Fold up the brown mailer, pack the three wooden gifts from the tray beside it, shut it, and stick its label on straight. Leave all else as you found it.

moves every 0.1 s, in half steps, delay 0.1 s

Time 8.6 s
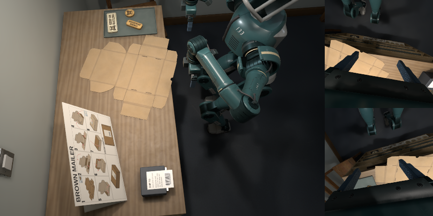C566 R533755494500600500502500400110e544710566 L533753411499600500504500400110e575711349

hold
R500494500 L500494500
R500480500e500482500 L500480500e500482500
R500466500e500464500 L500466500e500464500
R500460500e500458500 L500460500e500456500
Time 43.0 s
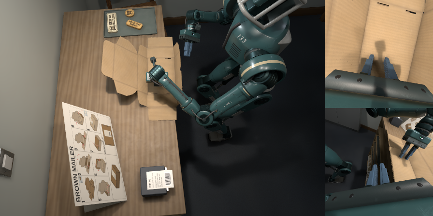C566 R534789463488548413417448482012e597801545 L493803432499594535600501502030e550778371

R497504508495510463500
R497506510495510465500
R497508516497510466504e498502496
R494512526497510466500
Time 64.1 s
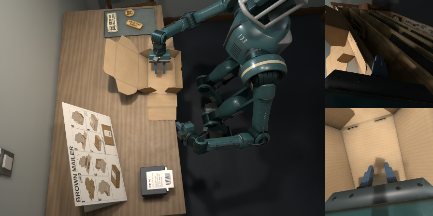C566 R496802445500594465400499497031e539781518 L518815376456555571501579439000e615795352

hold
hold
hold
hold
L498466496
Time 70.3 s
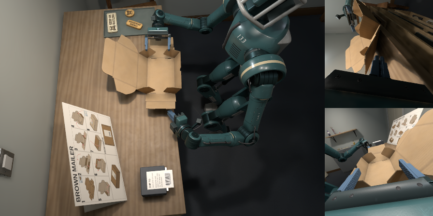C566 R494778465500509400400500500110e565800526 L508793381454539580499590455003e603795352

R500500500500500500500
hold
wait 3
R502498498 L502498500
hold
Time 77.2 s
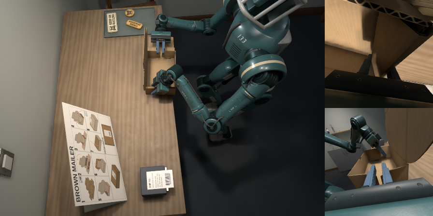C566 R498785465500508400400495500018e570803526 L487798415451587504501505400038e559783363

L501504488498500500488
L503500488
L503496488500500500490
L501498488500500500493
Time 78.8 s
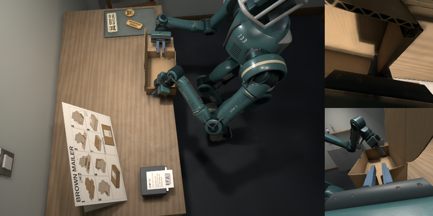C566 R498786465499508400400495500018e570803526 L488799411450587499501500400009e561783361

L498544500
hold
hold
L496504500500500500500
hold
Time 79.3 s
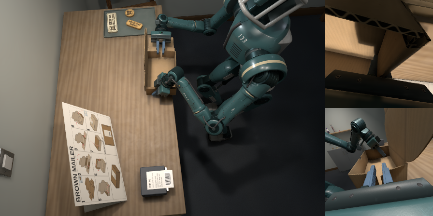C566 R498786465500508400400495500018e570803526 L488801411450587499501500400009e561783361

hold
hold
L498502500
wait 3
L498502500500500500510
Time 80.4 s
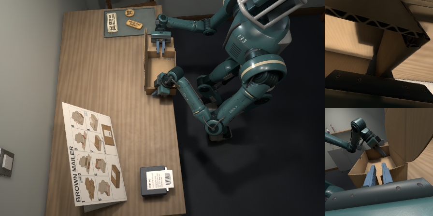C566 R498786465500508400400495500018e570803526 L487801411450587500501500400013e561783361

L498540498
L498538498
hold
hold
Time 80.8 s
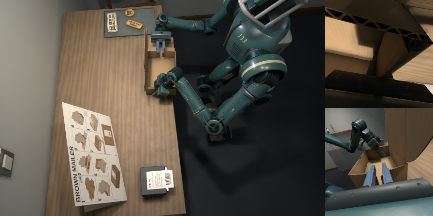C566 R498786465500508400400495500018e570803526 L488802412452588500501501400013e561783361

R498516500502500498500 L496530498
R498516500503500506500 L496514498
R498516500503500514500 L496498498500500504500
R498514500502500520500 L494496497
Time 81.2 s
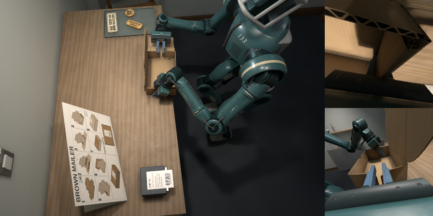C566 R498786465499507400400492500018e571803526 L488802412454589500501501400013e561783361

R498514500504500520500
R498512500503502512500 L496510498
L496520498
L498530498
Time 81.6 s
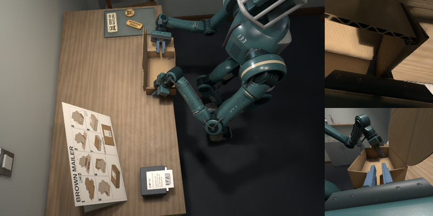C566 R498786465498507400402479500018e571803526 L488801412452588500501501400013e561783361

L498536498
L498536498
hold
hold
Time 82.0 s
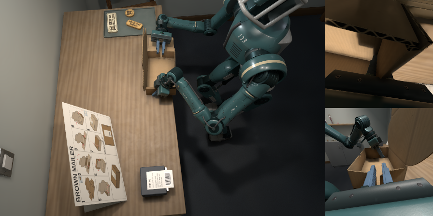C566 R498786465498507400402478501018e571803525 L488802412452588501501501400013e562784361

L496516498
L496502498
L496500498
L496500498
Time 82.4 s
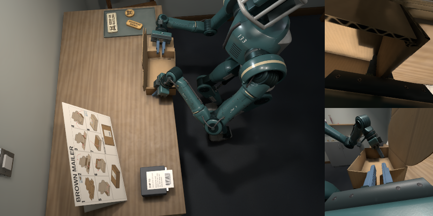C566 R498786465498507400402479501018e571803526 L488802412454589500501501400013e561783361

hold
hold
R500512500503498490500 L498496498
R500510500503498484500 L498488498
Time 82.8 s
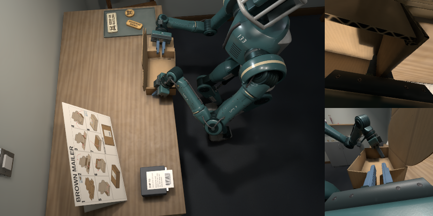C566 R498786465498507400402479501018e571803526 L488801412452588500501501400013e561783361

R500506498502500480500 L498488498
R500506498502500480500
R500506500
L498500500
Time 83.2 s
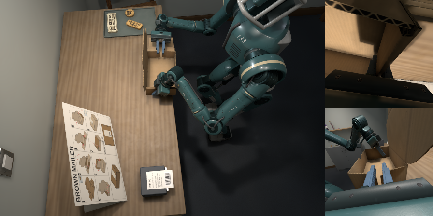C566 R498785465499508400400491500019e571803526 L488799411452588500501501400013e561783361

R500508500
hold
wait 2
L500500500500500500487
hold
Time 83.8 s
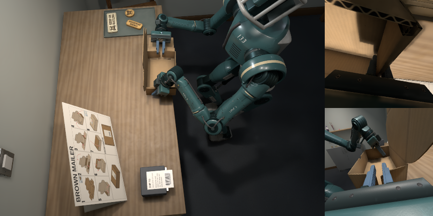C566 R498785465499508400400492500019e571803526 L488799411452587500501501400010e561783361

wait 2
L500506500
L500514500
L500524500
L498534500
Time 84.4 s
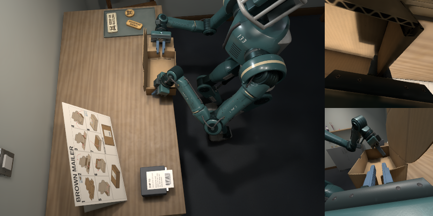C566 R498785465499508400400492500019e570803526 L488799411452587500501500400009e561783361

L498544500
L500554500
L500552500
hold
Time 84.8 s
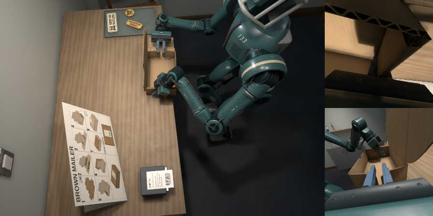C566 R498785465499508400400492500019e571803526 L487801411450587500501500400010e562784361

L500544500
hold
hold
R497504494 L500532500
R497498490 L500520500
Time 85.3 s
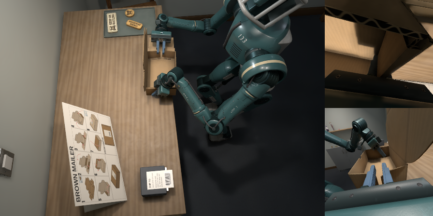C566 R498785465499508400400492500019e571803526 L487801411450587500501500400009e562784361

R497482492 L500508500
R498468504 L500500500
R506468545 L500498500
R513480583504500504500
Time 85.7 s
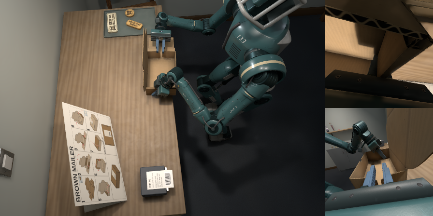C566 R498781465500509400400493500019e569802526 L487801411451587500501500400009e562784361

R515492578511502517500 L502498502
R517504552516502527500
R517508532519502532500
R516508522521502532497
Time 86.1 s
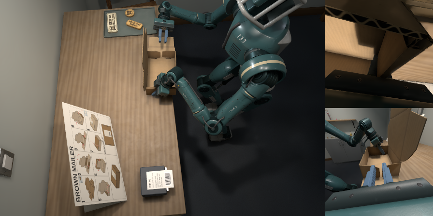C566 R502780481496519402403475500019e574800538 L487801411452588500501500400009e561784361

R513508517521502532500 L500500500
R513510517519502532500
R515510517519502532500e525504510
R516510520519502532497
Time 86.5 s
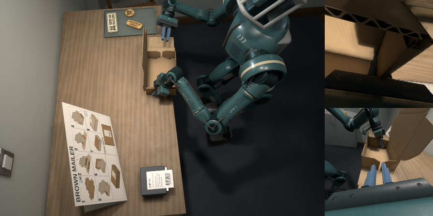C566 R504782484489530405411455496016e577800541 L487801411452588500501500400009e561784361

R516512524519500532500
R516512527519498532500
R516512527519498532500
R516512527519496532497
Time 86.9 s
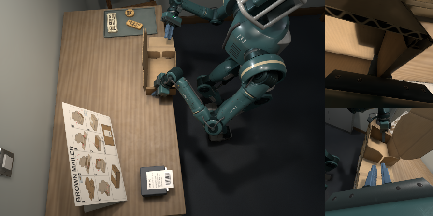C566 R508784489480540410425435488013e584800544 L487801411452588500501500400009e561784361

R518512526521494532500
R516510526521494532500
R516510524519492532500
R516512524519492530500
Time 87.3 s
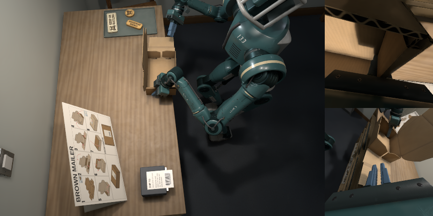C566 R511786495473547416444421474010e590799548 L487801411452587500501500400009e561784361

R516512524519492530500
R516512524519490530497
R514516525519490530500
R514518525521490530500
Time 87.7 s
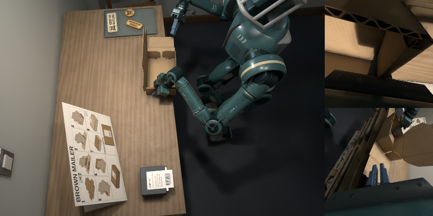C566 R515789501467552422468415457005e599798551 L487801411452588500501500400009e561784361

R516520527521490530500
R515524529519490530497
R515538533519490530500
R515556537520490528500e550502482
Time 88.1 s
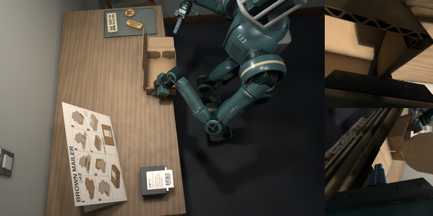C566 R518794506461555426489417445000e606797551 L487801411452588500501500400009e561784361

R505580535513494517500e540506475
R494592520e522508474
R488576479e505514470
R487546441e493518469
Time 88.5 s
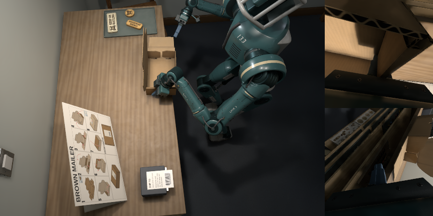C566 R518811511458555428500421439000e615798546 L487801411452587500501500400009e561784361

R492520451502500500500e494512479
hold
R500500500
hold
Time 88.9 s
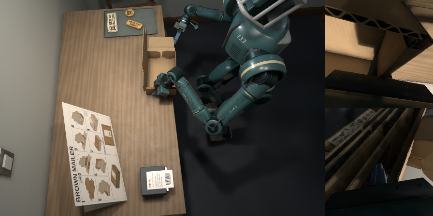C566 R517815504458556429500421438000e614801542 L487801411452587500501500400009e561784361

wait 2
R498464502
R494428501496500500500
R482416494486500501500
R469422485474502502509
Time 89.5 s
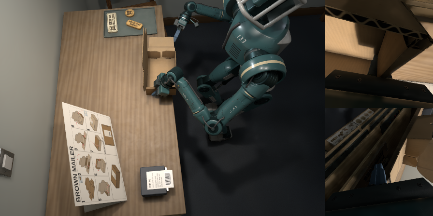C566 R516807504458555428500421439000e612800544 L487801411452587500501500400009e561784361

R458430478468502503500
R452440476468504503523
R454454474472504503500e457516468
R460470472476504502520
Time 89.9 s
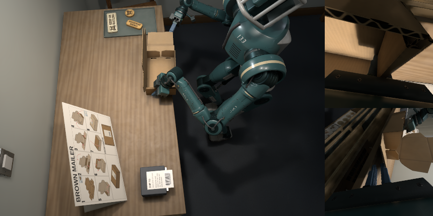C566 R508792500456538419500410457016e601802543 L487801411452588500502501400009e561784361

R465478469478506502500
R469484467480506502519
R473490465482504500500
R473492463482504500518
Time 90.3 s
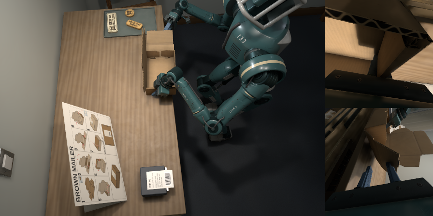C566 R500786493453523415500404474045e595805535 L487801411452588500502501400009e561784361

R472494451482504500500
R471492441484502501509
R472490429484502501500
R477490426490502499510
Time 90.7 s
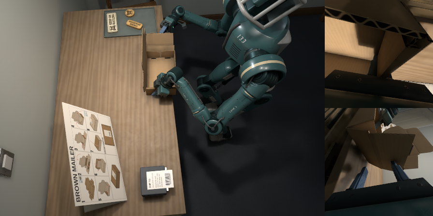C566 R494784483451511414500401487068e591807526 L487801411452588500502501400009e561784361

R485490444506500499500
R493488467520498500506e472496500
R498490482530498501500
R499494484536500499500
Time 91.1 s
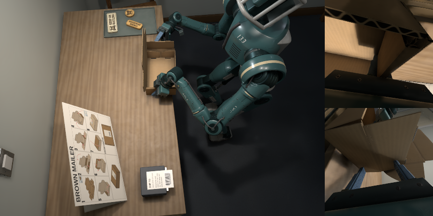C566 R490782471451513414500401485082e586808521 L487801411452588500501501400009e561784361

R499500484538500499500
R497504484538498499500
R497506484538498499500
R499506484538498499503
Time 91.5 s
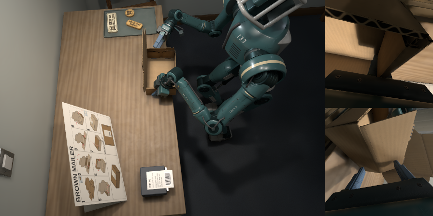C566 R490782468451537421500409458082e578805526 L487801411452588500501501400009e562784361

R499508486538498499503
R499512488536498499497
R499514488538498499495
R499514490538498497497
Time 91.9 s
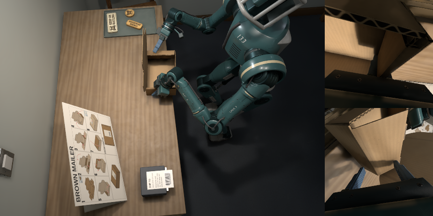C566 R490784465451560437500427431079e565800528 L487801411452588499501500400009e561784361

R499512490538498497500
R499512492538498499492
R499512494538498499500
R499514494536498499495
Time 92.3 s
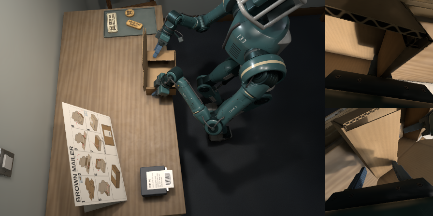C566 R489786464451576457501451413072e555795526 L487801411452588499501500400009e561784361

R500520496536498499500
R500524500536500499490
R498528502532500499500
R497534506526498498488
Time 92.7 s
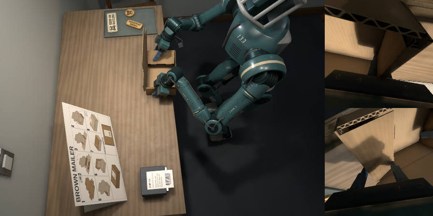C566 R489790463452584476500473404059e550791524 L487801411451587499501500400009e561784361

R497538510520498498500
R499538508516500497490
R499528510518500498490
R501518508520500498490
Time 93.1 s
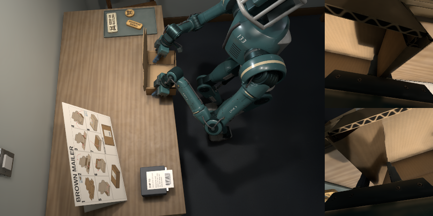C566 R488797465452587491500490401041e548790524 L487801411451587499501500400009e561784361

R501510510514500499490
R501506508504498500486
R503504512
R505504514500500498490
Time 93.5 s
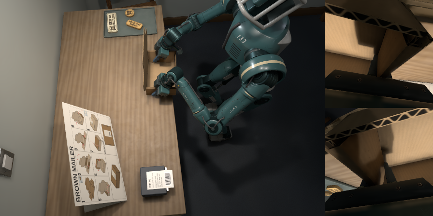C566 R489799467452588499501500400027e547789523 L488801411451587500501500400009e561784361

R503504512502500498490
R501504512502500498490
R501504510502500498490
R501504508502500498491
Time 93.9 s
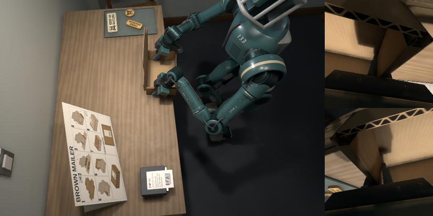C566 R489798469453588498501499400017e548789525 L488801412451587500500500400009e561784361

R502504504504500498493
R500504502502500498494
R500504502500500500495
R500504502500500500495
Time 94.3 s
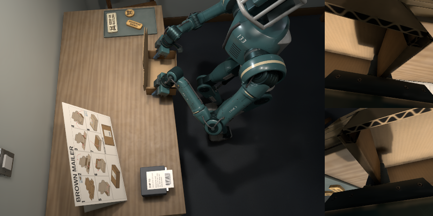C566 R489798470453588500500500400010e548789525 L488801412451587500500500400009e561784361

hold
hold
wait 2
R500514500
R500524500
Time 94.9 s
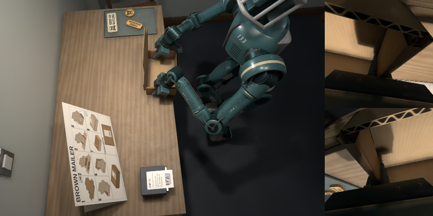C566 R489798470453588500500501400009e547789525 L488801412451587500500500400009e561784361

R502536502
R502546502
R502552502
R500552502498500498490
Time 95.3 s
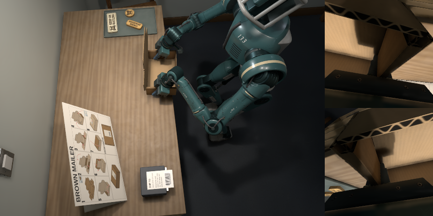C566 R489800470452588500500500400010e549790525 L488801412451587499501500400009e561783361

R500552502
R500548502500500500500
hold
hold
hold
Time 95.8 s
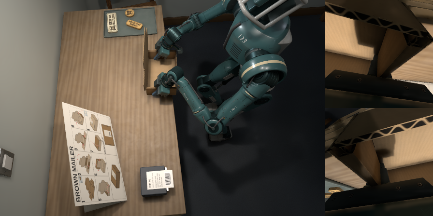C566 R489801469453588500500500400009e549790525 L488801412451587499501500400009e561784361

hold
R500538502
R500528502
R498516502
R498508502
R498506502
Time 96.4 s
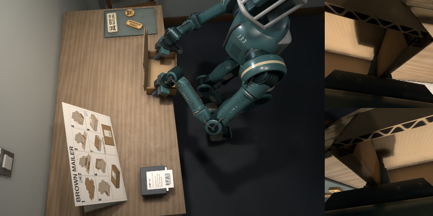C566 R489801470453588500500500400009e549790525 L488801412451587500501500400009e561784361

hold
hold
R500504502e497494514
R498504500e485478529
Re477466538
